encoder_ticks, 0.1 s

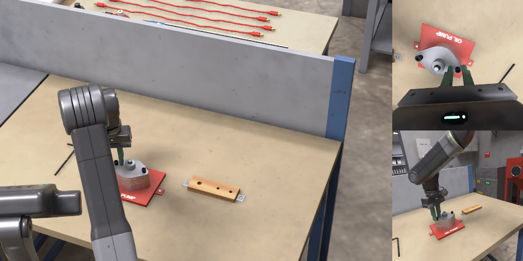R joints -38 46 74 0 60 -166, 542 295 86, 0 0 -100, -40 92 0, 21. Torso joints 481. Base. Camera -619 -512 1443, 67 31 -67, 38 -92 -5
1615,2572,2894,2047,2727,164,21,481,0,0,2048

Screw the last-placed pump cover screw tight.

1614,2573,2892,2047,2729,164,0,481,0,0,2048
